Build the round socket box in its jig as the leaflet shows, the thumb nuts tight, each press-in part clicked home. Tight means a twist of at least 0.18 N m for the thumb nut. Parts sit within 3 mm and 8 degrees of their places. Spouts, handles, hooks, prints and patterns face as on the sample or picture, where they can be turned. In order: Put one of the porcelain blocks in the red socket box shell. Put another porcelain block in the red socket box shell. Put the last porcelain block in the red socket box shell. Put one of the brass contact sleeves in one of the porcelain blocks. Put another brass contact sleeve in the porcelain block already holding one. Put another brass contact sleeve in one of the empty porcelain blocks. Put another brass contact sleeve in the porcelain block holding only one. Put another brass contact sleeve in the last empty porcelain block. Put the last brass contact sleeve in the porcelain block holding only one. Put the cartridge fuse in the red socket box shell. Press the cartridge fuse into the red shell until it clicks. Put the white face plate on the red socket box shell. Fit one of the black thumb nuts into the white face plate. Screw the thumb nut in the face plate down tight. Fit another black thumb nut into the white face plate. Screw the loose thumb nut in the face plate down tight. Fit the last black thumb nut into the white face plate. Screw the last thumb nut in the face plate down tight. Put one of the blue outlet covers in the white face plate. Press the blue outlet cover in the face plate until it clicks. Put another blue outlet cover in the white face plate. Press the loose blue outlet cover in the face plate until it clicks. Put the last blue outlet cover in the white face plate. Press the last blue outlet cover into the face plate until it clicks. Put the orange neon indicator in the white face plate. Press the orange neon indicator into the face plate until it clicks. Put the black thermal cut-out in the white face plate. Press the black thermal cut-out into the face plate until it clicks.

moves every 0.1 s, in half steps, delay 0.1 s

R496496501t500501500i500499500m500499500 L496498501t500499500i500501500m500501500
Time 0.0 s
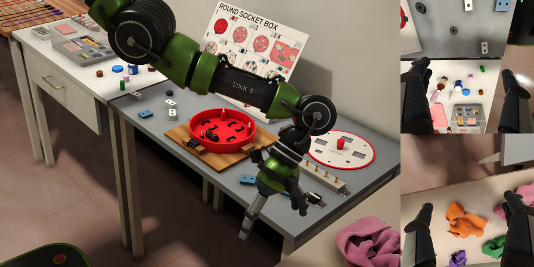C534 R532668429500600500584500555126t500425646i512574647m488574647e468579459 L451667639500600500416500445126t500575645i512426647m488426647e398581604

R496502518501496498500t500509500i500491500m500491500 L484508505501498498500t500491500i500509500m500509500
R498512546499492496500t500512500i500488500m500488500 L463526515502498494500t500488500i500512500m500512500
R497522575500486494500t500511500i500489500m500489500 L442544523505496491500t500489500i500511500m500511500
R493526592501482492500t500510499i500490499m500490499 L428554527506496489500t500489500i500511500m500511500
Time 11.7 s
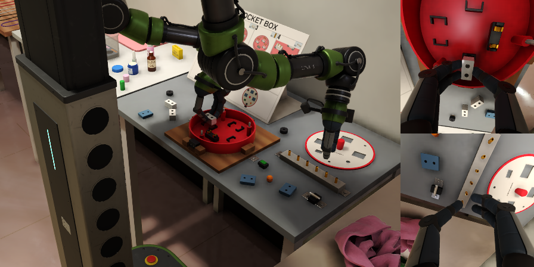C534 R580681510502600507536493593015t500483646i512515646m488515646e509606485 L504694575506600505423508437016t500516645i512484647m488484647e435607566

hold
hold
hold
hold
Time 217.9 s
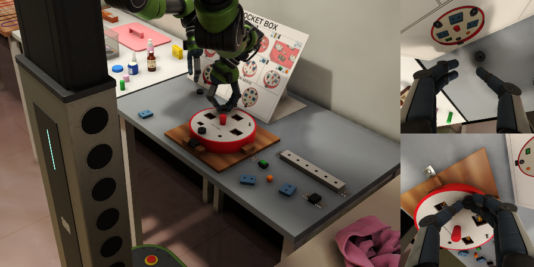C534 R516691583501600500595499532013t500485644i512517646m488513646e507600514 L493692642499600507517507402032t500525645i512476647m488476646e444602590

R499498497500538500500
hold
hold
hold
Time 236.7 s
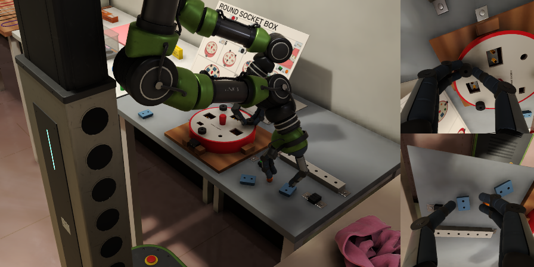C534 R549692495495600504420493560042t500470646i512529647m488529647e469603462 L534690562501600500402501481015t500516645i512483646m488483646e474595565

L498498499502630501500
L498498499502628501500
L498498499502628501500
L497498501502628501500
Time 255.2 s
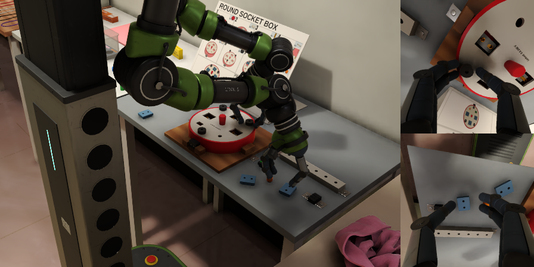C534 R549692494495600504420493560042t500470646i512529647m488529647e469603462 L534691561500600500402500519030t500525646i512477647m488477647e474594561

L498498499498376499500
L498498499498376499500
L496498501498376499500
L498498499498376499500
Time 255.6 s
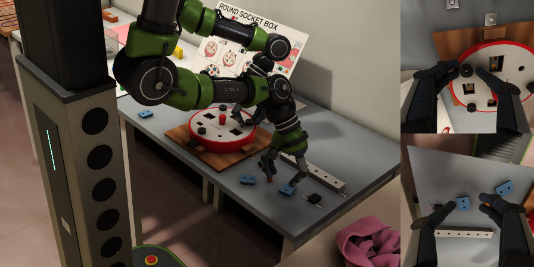C534 R549692495495600505420493560042t500470646i512529647m488529647e469603462 L534690561500600501417501444030t500525646i512477647m488477647e473595566

L496500499498376499500
L498500499498376499500
L497498501500376500500
L498498499500396500500t500494500i500505500m500506500
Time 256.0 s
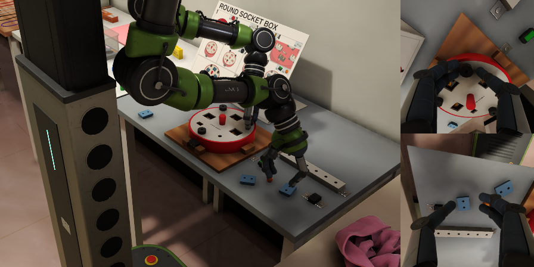C534 R549692495495600504420493560042t500470646i512529647m488529647e468603462 L535691561500600500481500402030t500525646i512477647m488477647e460601568

L496500499498430499500
L498500499499464497500t500494500i500505500m500506500
Lt500494500i500505500m500506500
Lt500499500i500505500m500506500
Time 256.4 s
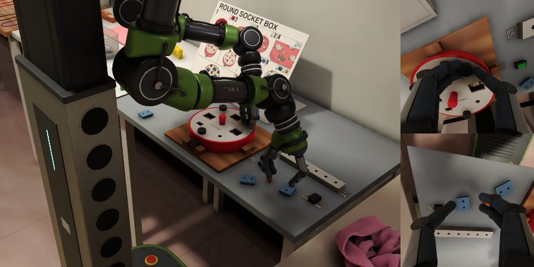C534 R549691495495600504420493560042t500470646i512529647m488529647e469603462 L534690561500600500522500402020t500519646i512481647m488483647e451604567

L498500499i500502500m500501500
L498500499500500500500t500487495i500509497m500510496
Lt500475488i500517493m500518492
Lt500467482i500524489m500525488
Lt500470483
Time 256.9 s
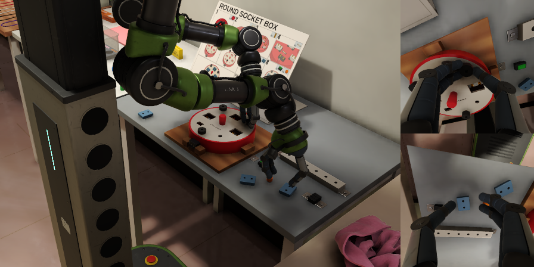C534 R549692495495600504420493560042t500470646i512529647m488529647e469603462 L534691561500600500523500403015t500517645i512484647m488485647e450605567

L498498499500522500500t500475487i500520491m500520491
L497498501500562500500t500476488m500519491
L497498501500596500500t500474486i500522490m500521490
L498498499500612500500t500476488i500520491m500519491
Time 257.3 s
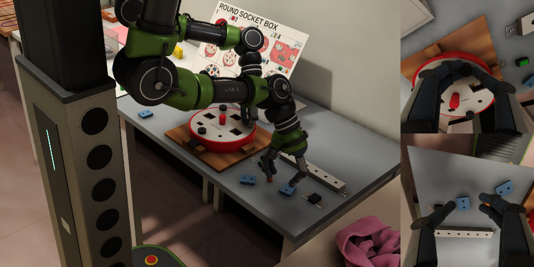C534 R549691495495600504420493560042t500470646i512529647m488529647e469603462 L534691561500600500508500400014t500516645i512484647m488486646e453604568

L498498499500618500500t500473486i500522490m500521490
L498498499500618500500t500471484i500524489m500523489
L498498499499620502500
L498496499499620502500
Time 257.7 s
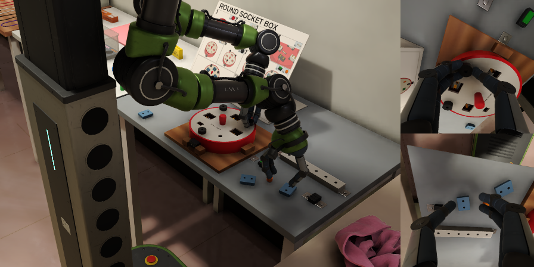C534 R549692495495600504420493560042t500470646i512529647m488529647e469603462 L534691562501600501441501419014t500516645i512484646m488486646e466599568

L498496499499612502500
L498496499499596502500
L498498499501584503500
L498498499502578501500t500474487i500522490m500521491
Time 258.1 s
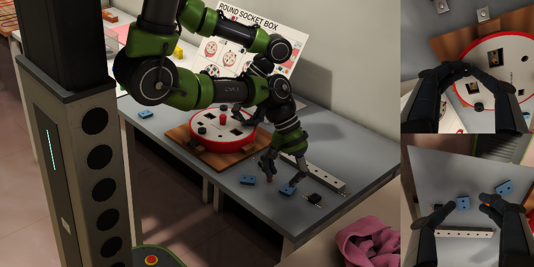C534 R549692495495600504420493560042t500470646i512529647m488529647e469603462 L534691562500600500402500482013t500516645i512484646m488486646e475594564

L497496501502576501500t500471484i500524488m500523489
L496496499500576500500
L498498499500576500500i500525488
L498498499500576500500t500476488i500521491m500519491
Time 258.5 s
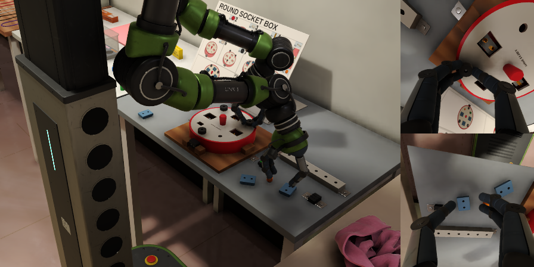C534 R549692495495600504420493560042t500470646i512529647m488529647e469603462 L534691562500600500405500530013t500516645i512484646m488486646e474594560

L497498501502576501500t500478490i500519492m500517493
L497496501502576501500t500479491i500518493m500516493
L497498501500576500500
L496498499500576500500
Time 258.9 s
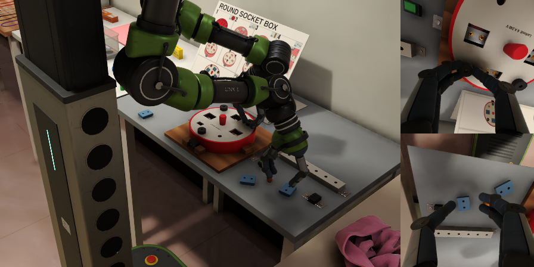C534 R549692494495600504420493560042t500470646i512529647m488529647e469603462 L534691562500600500425500566014t500516645i512484646m488486646e471596559

L496498501500576500500
L496498501503576499500t500476488i500520491m500519492
L497498501501576498500t500473486i500523489m500521490
L498498499500576500500t500471484i500525488m500523489
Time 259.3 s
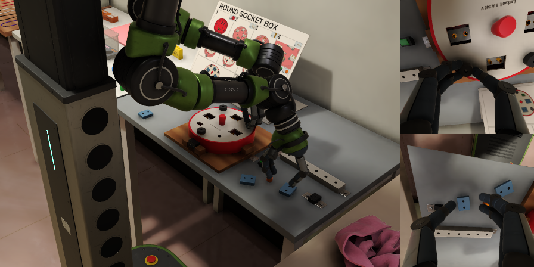C534 R549692494495600504420493560042t500470646i512529647m488529647e469603462 L534691562500600500464500593014t500516645i512484646m488486646e463600558

L498498499500576500500t500473486i500523489m500521490
L498496499500576500500t500479490i500518492m500517493
L498496499501576498500t500478490i500519492
L498498499501576498500t500475488i500522490m500520491
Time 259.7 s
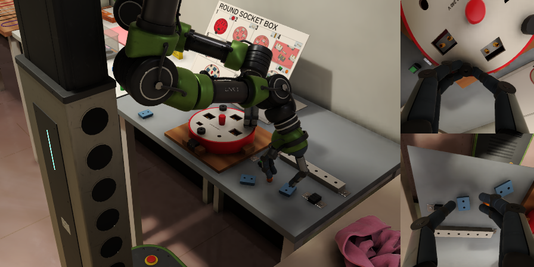C534 R549692495495600504420493560042t500470646i512529647m488529647e469603462 L535691562499600500511500599014t500516645i512484646m488486646e454604559

L498498499501576498500t500476489i500521491m500519492
L497498501500576500500t500479491i500519492m500517493
L497498501500576500500t500477489i500521491m500519492
L497498501501576498500t500474487i500523490m500521491
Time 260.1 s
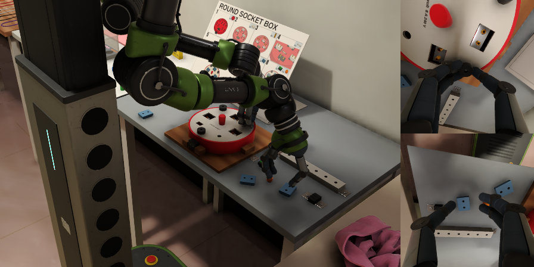C534 R549692495495600504420493560042t500470646i512529647m488529647e469603462 L535691562500600500556500583014t500516645i512484646m488486646e445606560

L496498501501560498500t500471484i500525488m500523489
L496498501501534498500
hold
L496500501498504499500t500472485
